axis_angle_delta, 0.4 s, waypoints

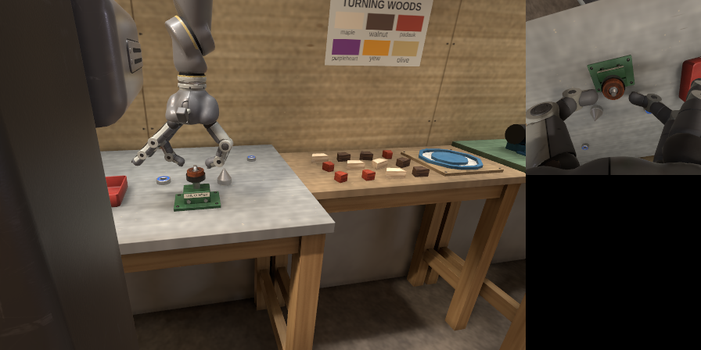R 449 -175 920, 1 3 -100, 34 94 3, 49, tips 0 -37 158, 30 125 157, 0 35 161, -30 125 157. Camera -229 -138 1169, 88 -27 -38, -28 -96 2

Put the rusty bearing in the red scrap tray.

position: 0.0 0.0 -1.1; rotation: 0.07 0.04 -1.00 0.2; gripper: 5.0; thumb: 0.0 0.0 0.1; index: 0.0 0.0 0.0; middle: 0.0 0.1 0.1; ring: 0.0 0.1 -0.1
